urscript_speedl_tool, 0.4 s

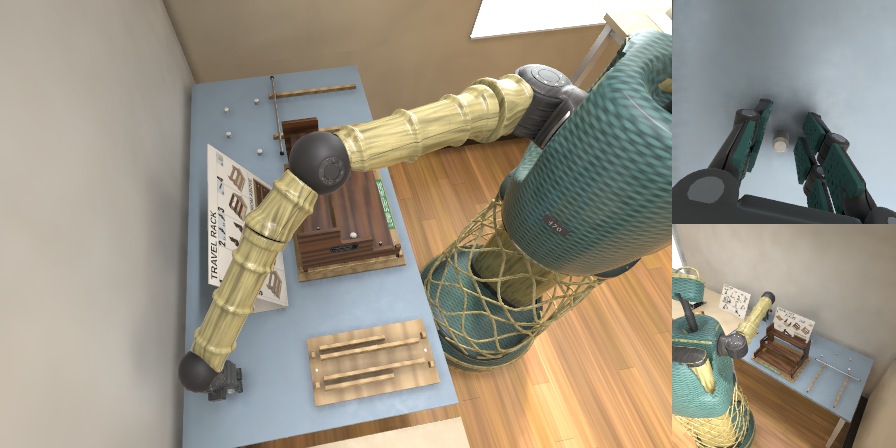R -278 1035 116, -1 100 0, 99 1 17, 36. Base. Camera 1059, 0 87 49, 100 0 0

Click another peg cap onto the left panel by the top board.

speedl(in_tool([0.000, -0.001, 0.003, 0.00, 0.00, 0.00]), a=5)
rq_move(238)
set_base([0.000, 0.000, 0.000])
